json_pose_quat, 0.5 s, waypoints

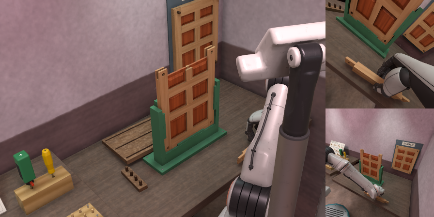R 263 -584 35, -1 1 -100, 99 -16 -1, 18, tips 22 47 177, 31 87 176, 6 86 175, -14 57 94, -31 55 85. Base. Camera -205 745 1133, 49 -67 -55, -83 -56 -5
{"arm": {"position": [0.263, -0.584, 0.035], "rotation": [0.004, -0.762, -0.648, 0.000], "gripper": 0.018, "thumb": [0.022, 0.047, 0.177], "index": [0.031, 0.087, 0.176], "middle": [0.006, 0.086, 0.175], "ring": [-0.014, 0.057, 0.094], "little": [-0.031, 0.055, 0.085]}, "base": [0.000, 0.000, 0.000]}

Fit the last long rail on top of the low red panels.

{"arm": {"position": [0.265, -0.583, 0.061], "rotation": [0.003, -0.762, -0.648, 0.000], "gripper": 0.003, "thumb": [0.025, 0.077, 0.168], "index": [0.030, 0.074, 0.172], "middle": [0.006, 0.076, 0.170], "little": [-0.030, 0.055, 0.085]}}
